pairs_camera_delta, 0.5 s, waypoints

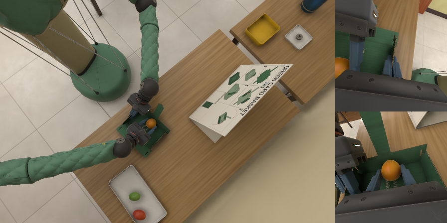R -89 66 952, 53 -44 72, 72 69 -10, 50. L -189 24 964, -51 64 58, -73 -68 11, 1. Camera 1759, 0 -16 -99

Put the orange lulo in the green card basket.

R: position x=-8 y=+8 z=-2 rotation rx=-0.3 ry=-0.1 rz=+0.1 grip=+12 | L: position x=+1 y=+1 z=+0 rotation rx=-0.4 ry=+0.0 rz=+0.4 grip=+23
